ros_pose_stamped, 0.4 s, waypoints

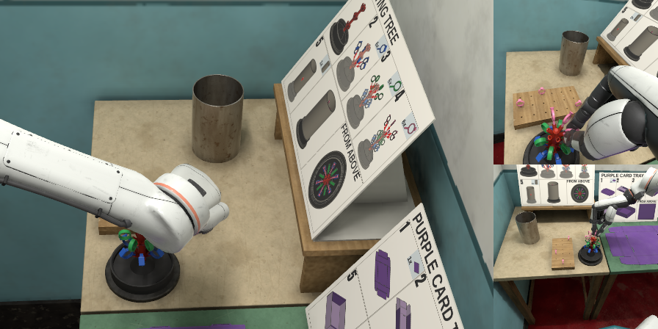R 568 -107 145, -16 38 -91, 91 42 2, 0, tips 21 57 177, 23 75 179, 9 62 96, -14 58 86, -30 57 77. Base. Camera 134 -906 1157, 44 57 -69, 83 -56 6
pose: {position: {x: 0.5685, y: -0.1071, z: 0.1447}, orientation: {x: -0.526, y: -0.825, z: -0.119, w: 0.171}}
gripper: {position: 0.0000}
thumb: {thumb_x: 0.0210, thumb_y: 0.0569, thumb_z: 0.1767}
index: {index_x: 0.0233, index_y: 0.0746, index_z: 0.1788}
middle: {middle_x: 0.0088, middle_y: 0.0625, middle_z: 0.0964}
ring: {ring_x: -0.0139, ring_y: 0.0584, ring_z: 0.0857}
little: {little_x: -0.0303, little_y: 0.0575, little_z: 0.0770}
base: {forward: 0.0000, left: 0.0000, turn_left: 0.000}

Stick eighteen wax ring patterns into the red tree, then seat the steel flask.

pose: {position: {x: 0.5684, y: -0.1070, z: 0.1445}, orientation: {x: -0.526, y: -0.825, z: -0.118, w: 0.171}}
gripper: {position: 0.0010}
thumb: {thumb_x: 0.0218, thumb_y: 0.0492, thumb_z: 0.1760}
index: {index_x: 0.0218, index_y: 0.0862, index_z: 0.1780}
middle: {middle_x: 0.0088, middle_y: 0.0625, middle_z: 0.0994}
ring: {ring_x: -0.0138, ring_y: 0.0584, ring_z: 0.0887}
little: {little_x: -0.0303, little_y: 0.0565, little_z: 0.0790}
base: {forward: -0.0002, left: -0.0001, turn_left: 0.000}
